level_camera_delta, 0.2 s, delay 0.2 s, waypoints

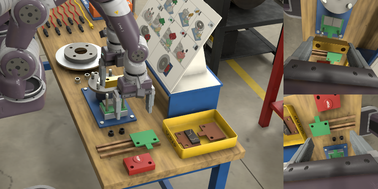R 24 909 1153, 0 100 0, -93 0 -36, 94. L -36 900 1310, -1 100 1, 93 0 37, 84. Base. Camera 1070, 3 59 81, 100 -6 0

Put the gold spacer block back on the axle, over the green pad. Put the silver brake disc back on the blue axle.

R500500500500499500500 L500528500499500499490 B501500500
